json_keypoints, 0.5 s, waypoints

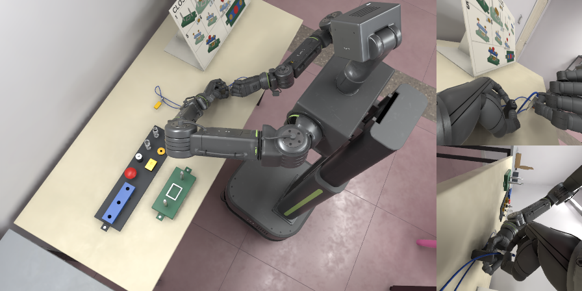R 380 6 71, 83 11 -54, 2 98 22, 0, tips 15 31 90, 16 45 92, 6 37 53, -8 35 47, -18 35 43. L 398 -1 27, -59 -70 -40, -78 63 5, 7, tips 15 -24 91, 15 -51 92, 5 -38 52, -9 -36 47, -18 -35 43. Base. Camera 80 643 1292, 15 -32 -94, -79 -60 8
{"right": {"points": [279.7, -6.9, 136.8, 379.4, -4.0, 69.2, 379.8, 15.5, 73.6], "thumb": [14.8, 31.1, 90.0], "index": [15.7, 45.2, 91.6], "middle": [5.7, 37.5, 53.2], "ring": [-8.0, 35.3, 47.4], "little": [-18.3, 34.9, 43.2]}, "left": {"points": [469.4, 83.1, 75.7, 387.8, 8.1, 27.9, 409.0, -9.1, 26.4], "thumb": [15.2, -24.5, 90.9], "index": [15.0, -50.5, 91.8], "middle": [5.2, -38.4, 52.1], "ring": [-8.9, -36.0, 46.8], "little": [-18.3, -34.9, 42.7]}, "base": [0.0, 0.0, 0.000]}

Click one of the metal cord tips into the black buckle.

{"right": {"points": [294.7, -13.9, 108.7, 407.3, -7.0, 66.5, 405.6, 12.6, 69.9], "thumb": [15.0, 35.5, 88.1], "index": [16.6, 40.6, 89.6], "ring": [-8.1, 34.7, 47.9], "little": [-17.8, 34.2, 43.3]}, "left": {"points": [469.1, 83.0, 74.6, 390.4, 5.7, 26.5, 405.9, -6.9, 25.5], "thumb": [16.7, -43.5, 80.8], "index": [19.2, -32.6, 79.8], "middle": [5.2, -38.5, 52.0], "ring": [-9.1, -36.2, 46.5], "little": [-18.0, -34.9, 42.7]}}
